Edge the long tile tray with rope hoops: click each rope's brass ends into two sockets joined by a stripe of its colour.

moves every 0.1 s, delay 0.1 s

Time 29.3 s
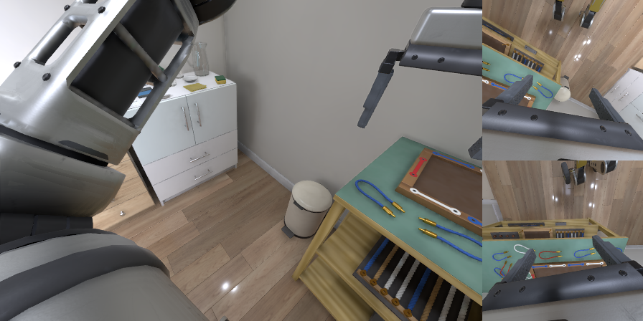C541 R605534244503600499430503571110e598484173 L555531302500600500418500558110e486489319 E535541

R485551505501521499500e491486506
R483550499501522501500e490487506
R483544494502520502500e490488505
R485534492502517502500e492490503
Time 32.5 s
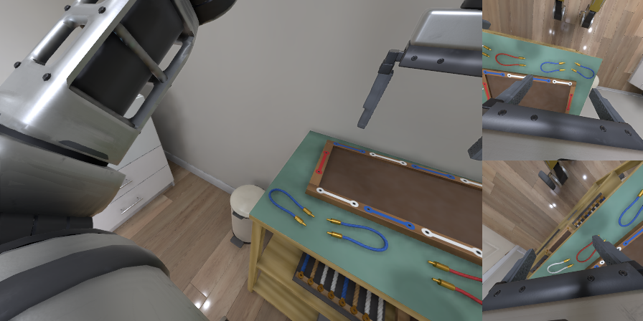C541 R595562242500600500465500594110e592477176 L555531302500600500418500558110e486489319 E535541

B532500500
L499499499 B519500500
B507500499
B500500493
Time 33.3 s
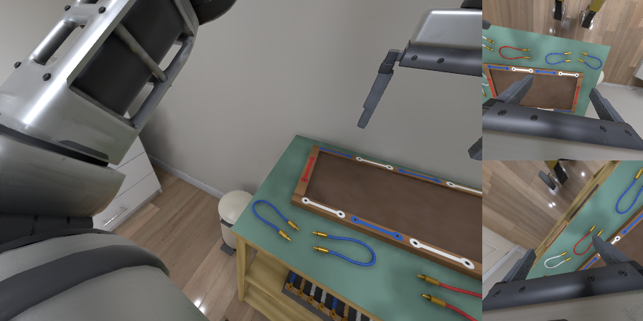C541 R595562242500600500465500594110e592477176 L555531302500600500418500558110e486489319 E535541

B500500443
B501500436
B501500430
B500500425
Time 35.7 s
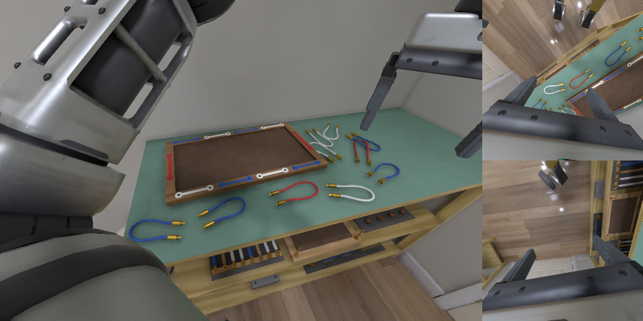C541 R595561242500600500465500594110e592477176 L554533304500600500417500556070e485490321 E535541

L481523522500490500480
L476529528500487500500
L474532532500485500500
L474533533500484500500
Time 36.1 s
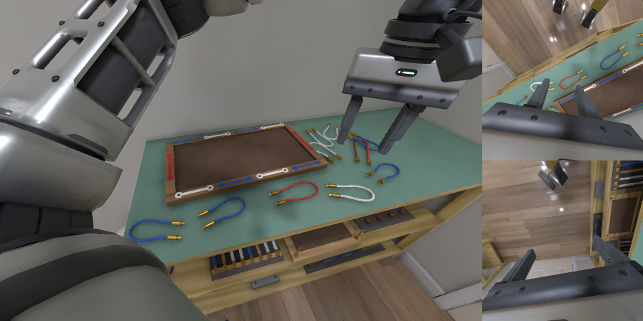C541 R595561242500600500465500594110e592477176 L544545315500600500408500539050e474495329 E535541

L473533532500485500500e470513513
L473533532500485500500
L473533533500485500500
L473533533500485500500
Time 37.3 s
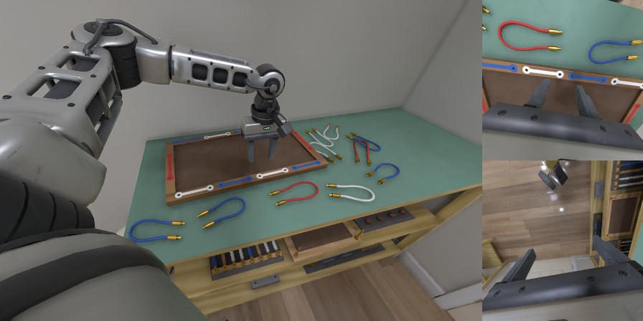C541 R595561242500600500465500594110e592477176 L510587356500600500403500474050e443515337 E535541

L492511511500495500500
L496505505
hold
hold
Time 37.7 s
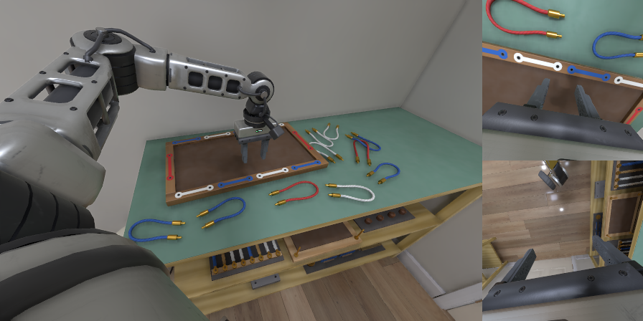C541 R595561242500600500465500594110e592477176 L508590359500600500405500470050e442517338 E535541

hold
hold
L499508502
L498517505
L497527507
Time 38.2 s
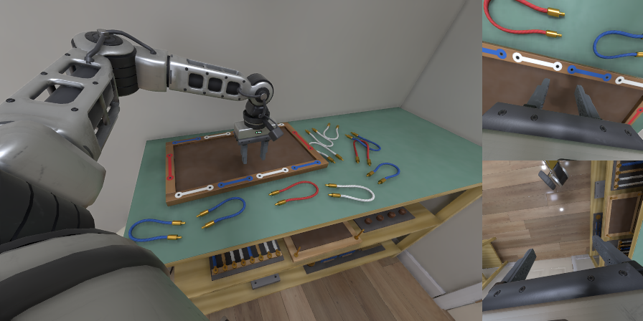C541 R595561242500600500465500594110e592477176 L508593360500600500405500470050e442519338 E535541

L497531508
L497529506
L499522502
L501514497
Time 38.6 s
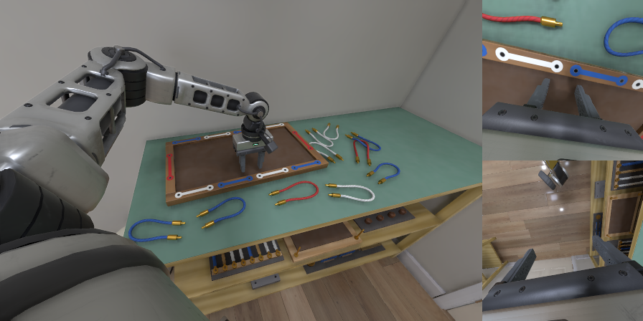C541 R595561242500600500465500594110e592477176 L507605362500600500405500470050e444524339 E535541

L502508493
L503503490
L504501488
L505500485
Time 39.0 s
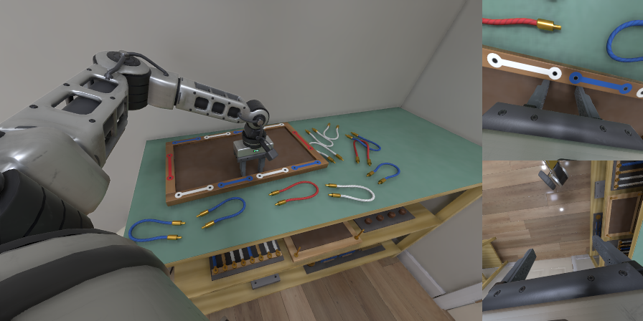C541 R595561242500600500465500594110e592477176 L507607360500600501405500470050e444525338 E535541

L507500479
L508500475
L509500471
L510500469496500499500e504496500
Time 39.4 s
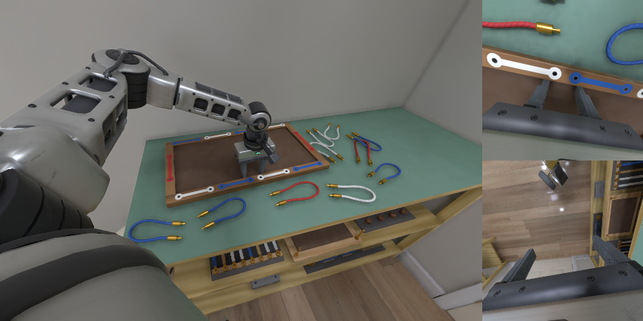C541 R595561242500600499465500594110e593476175 L508607356499600504405500470050e444524338 E535541

L510499471
L509498473
L508498477
L507498481
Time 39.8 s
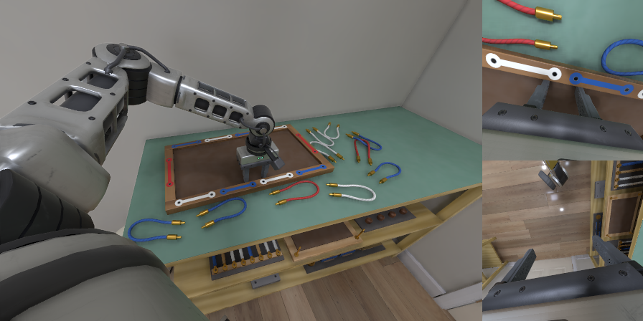C541 R595560242500600500465500594110e592476175 L510607352499600504405500469050e445522338 E535541

hold
hold
hold
L504493490496501499478
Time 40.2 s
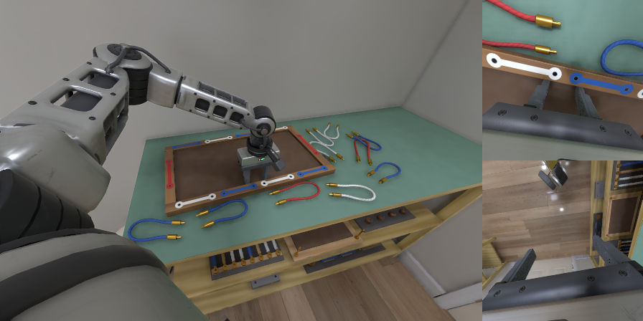C541 R595560242500600500465500594110e592476176 L510606351499600503405500469050e446522338 E535541

L502484494
L501468497
L501456500
L499462503
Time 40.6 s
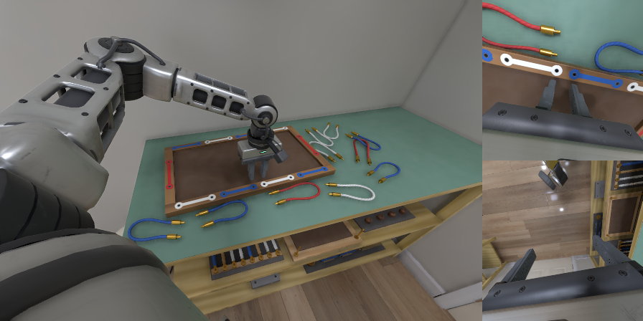C541 R595560242500600500465500594110e592477176 L511595351500600500405500470028e443518338 E535541

L499473502
L499486500
L500495500
L500500500
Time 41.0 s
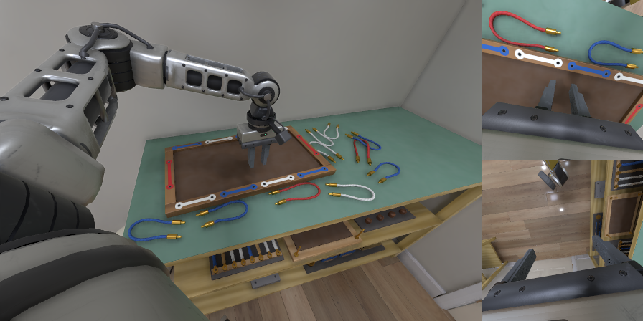C541 R595561242500600500465500594110e592477176 L510588351500600500405500470028e441516337 E535541

hold
hold
L499500498500502501500
L497501496499505502500
L495502493498509504500
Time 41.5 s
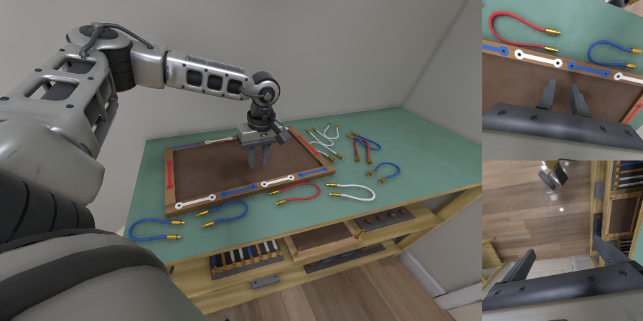C541 R595561242500600500465500594110e592477176 L510588350499600500404499472028e442516337 E535541

L493502491497512506500
L491502489496515507500
L490503487495517507500e505497501
L490503486495518507500
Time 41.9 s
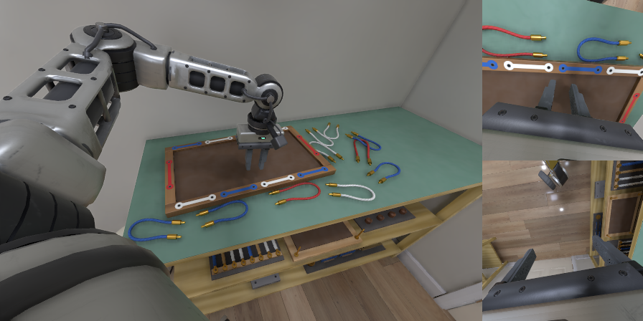C541 R595561242500600500465500594110e592476176 L507589346490599496401490491028e443515338 E535541

L490503486494517507500
L490503486493517507500
L489502487493517506500
L489502487493517506500
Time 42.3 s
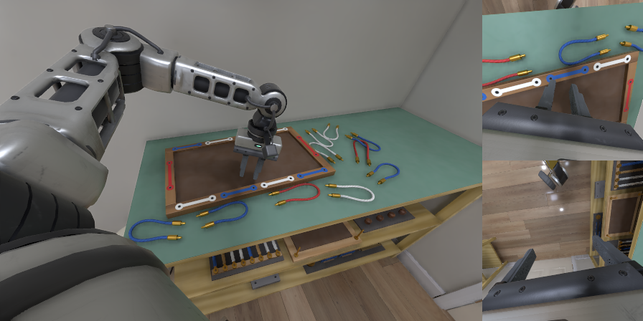C541 R595562242500600500465500594110e592477176 L502591340478597491404480519028e446517338 E535541

L490503486492517506500
L490503486491517506500
L490502487491517506500
L490502487490516506500
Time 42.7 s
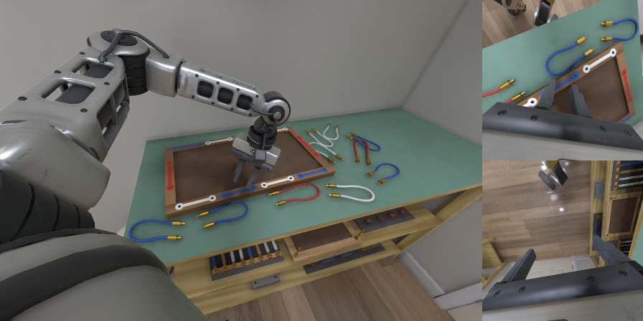C541 R595562242500600500465500594110e592477176 L498592335468594487412476542028e447518339 E535541

L490503486490516506500
L490503486489516505500e506502501
L489503486489515505500e507500500
L489503487489515505500e506504501
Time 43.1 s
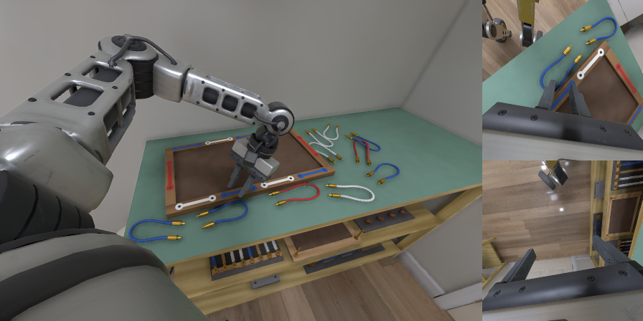C541 R595562242500600500465500594110e592477176 L493593328456588481430479568028e451519339 E535541

L490502487488515504500e505507501
L490502487487515504500e504507501
L490503486487514504500e505507501
L491502487488512504500e505506501
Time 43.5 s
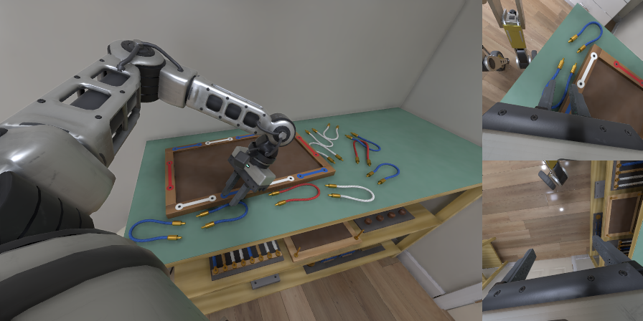C541 R595562242500600500465500594110e592476176 L489594323445581477448489585028e453522339 E535541

Re500502499 L492502490490511503500e505505500
L494502493492508502500e504504500
L497500495495504501500
L498500498498502501500
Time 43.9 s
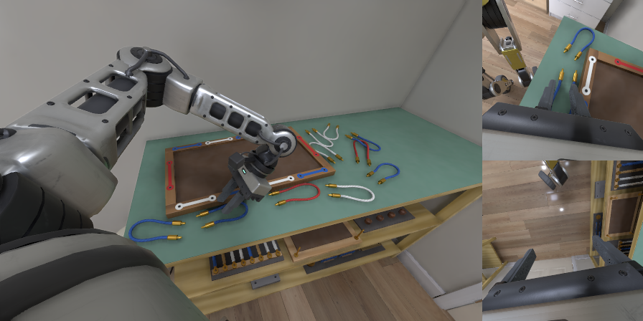C541 R595562242500600500465500594110e592477176 L486595318439575475461499592028e454523340 E535541

hold
hold
hold
L497506499500499500500
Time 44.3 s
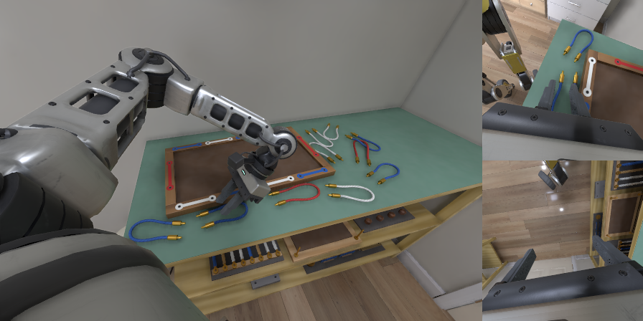C541 R595562242500600500465500594110e593477176 L485595318438574475462500593028e455524340 E535541

L493513497
L487521495500499500500
L484527495
L486526496
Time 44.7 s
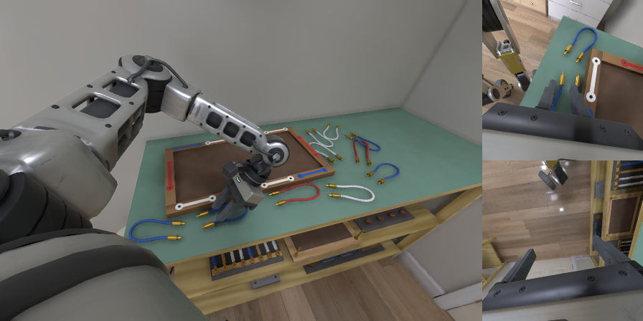C541 R595562242500600500465500594110e593477176 L481603317438574474461500592028e452528340 E535541

L490521496
L495513498
L498507499500499500500
hold
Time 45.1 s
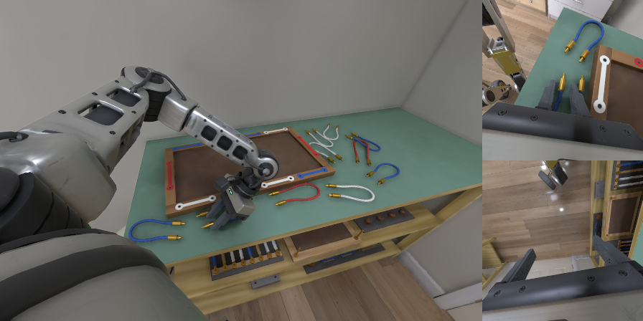C541 R595562242500600500465500594110e593477176 L478610315438574473460500592028e451531340 E535541

L500501500
hold
hold
L500500500500500500472
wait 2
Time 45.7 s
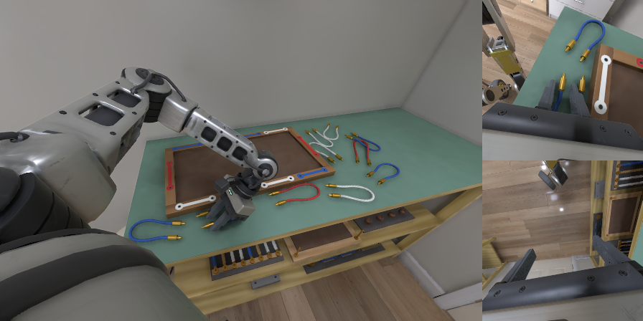C541 R595562242500600500465500594110e593477176 L478610315438574473460500592012e451532340 E535541

hold
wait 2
L500497500
L500494500
L500488500500500499500
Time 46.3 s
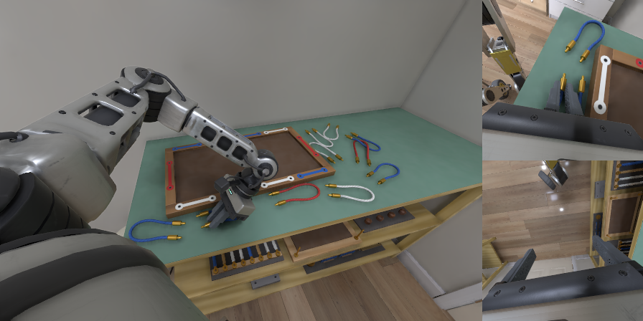C541 R595562242500600500465500594110e593477176 L478609315439574473460500592011e450531340 E535541

L500483500501500499500
L500476500502499498500e490483499
L500469500503499496500
L500462500504498493500
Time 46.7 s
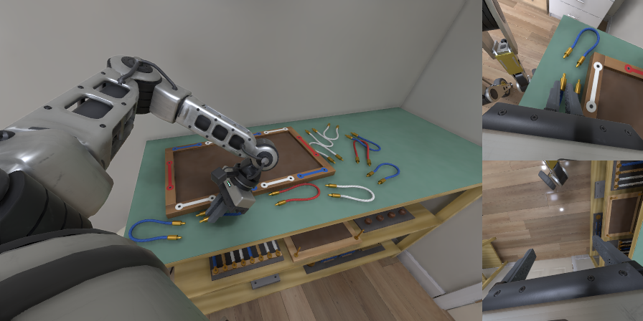C541 R595562242500600500465500594110e592477176 L478599316442577475459499591011e446524339 E535541

L500456500505498491500
L500453500507497489500
L500451500508496488500
L500452500509495487500e466481485
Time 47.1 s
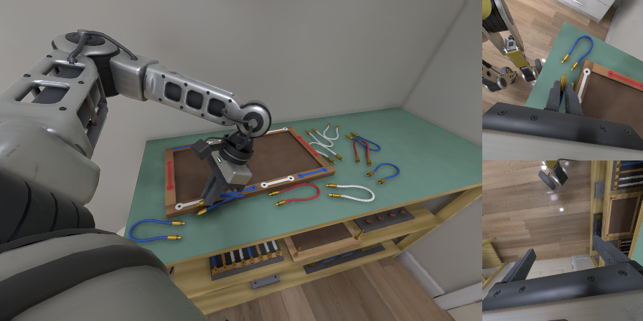C541 R595561242500600500465500594110e593477176 L478579315457588481455497589011e432516335 E535541

L500455500509493487500e469484484
L500462499508491489500e474490486
L500469500507490491500e480495489
L500476500506488494500e486495491
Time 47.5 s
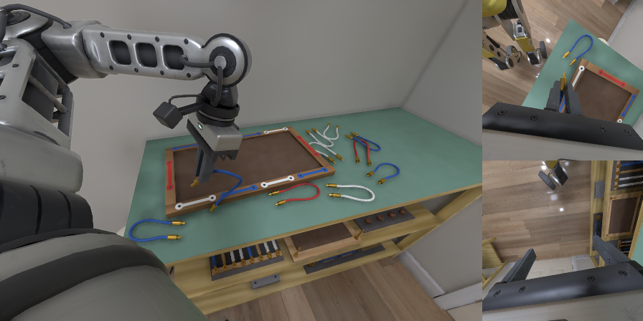C541 R595561242500600500465500594110e592477176 L478562315475596489443495582011e420511329 E535541

L500483500506486496500
L500490500505484499500
L500495501504483500500
L500498501504481501500
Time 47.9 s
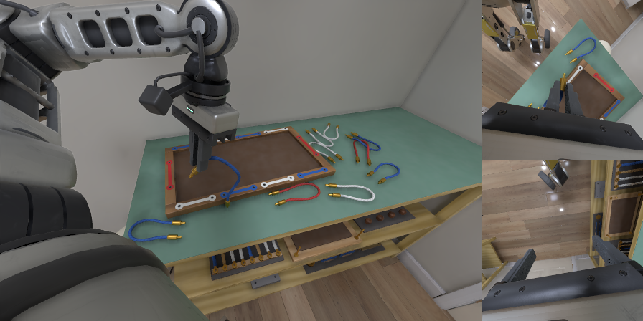C541 R595561242500600500465500594110e592477176 L478556315480598491426491567011e417509327 E535541

L500500500504479502500
L500500500505474503500
L500500500506470503500e499494498
L500500500506472502500
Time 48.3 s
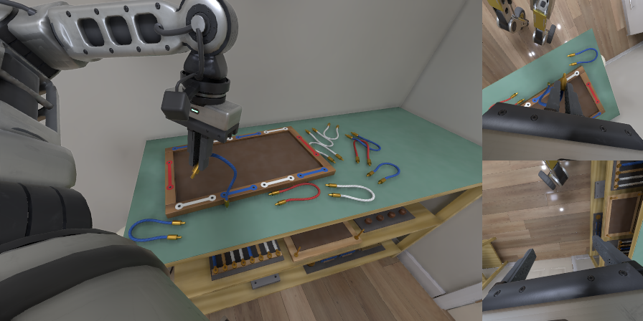C541 R595561242500600500465500594110e592477176 L478556315480597491407484533010e417508326 E535541

L500500500505477502500
L500500501505480502500
L500500504505481501500
L500499509506482501500
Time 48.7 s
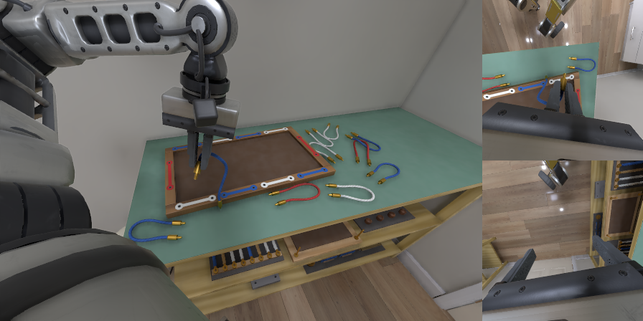C541 R595561242500600500465500594110e592477176 L478556316480598492402480501011e417508326 E535541

L500498515506483501500
L501497522508484500500
L501496529509484499500
L500495536511485498500
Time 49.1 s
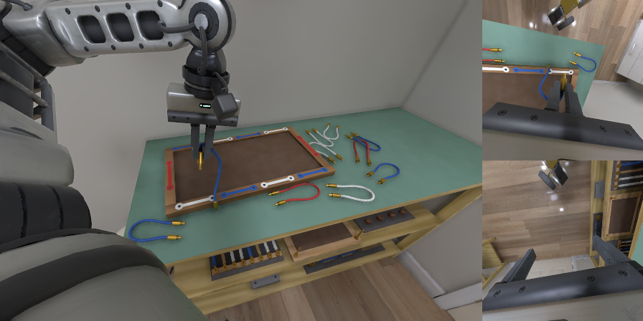C541 R595561242500600500465500594110e592477176 L478555325482598498405482474011e416508326 E535541

L500496542512485498500e499497498
L500497544513486498500
L500499544513488498500
L500505539513491499500
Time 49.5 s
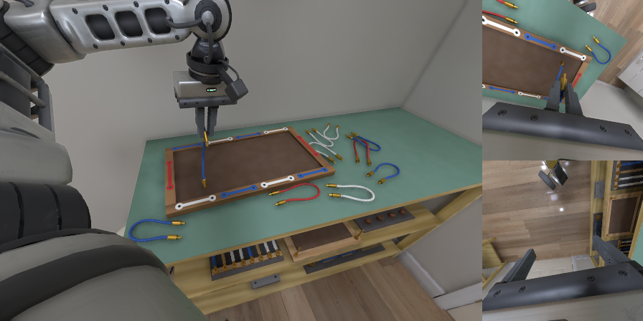C541 R595561242500600500465500594110e592477176 L478554344484598512412491452011e416508325 E535541

L499511534513492500500
L499518526513494502500
L498524520512496503500
L497530516511498504500
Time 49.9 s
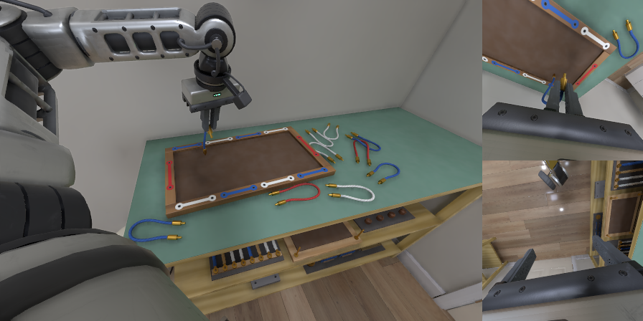C541 R595561242500600500465500594110e592477176 L477561356479594528418499443011e418510327 E535541

L495533514511499505500
L493532515510500507500e508505506
L491530519510500507500
L488527525509500506500e504512505
